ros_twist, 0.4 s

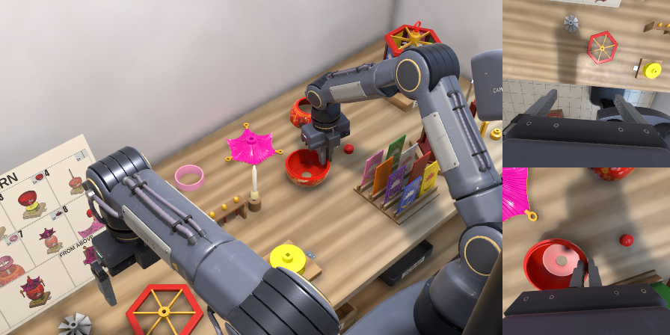R 573 -306 42, -2 -8 -100, -26 -96 8, 8. L 377 321 341, 0 0 -100, 0 -100 0, 110. Base. Camera -161 541 1160, 53 -44 -72, -64 -77 -1

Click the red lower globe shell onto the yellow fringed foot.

right_twist: {linear: {x: -0.055, y: 0.069, z: 0.117}, angular: {x: 0.00, y: 0.00, z: 0.00}}
right_gripper: {position: 0.000}
left_twist: {linear: {x: 0.000, y: 0.000, z: 0.000}, angular: {x: 0.00, y: 0.00, z: 0.00}}
left_gripper: {position: 0.110}
cmd_vel: {linear: {x: 0.000, y: 0.000}, angular: {z: 0.000}}
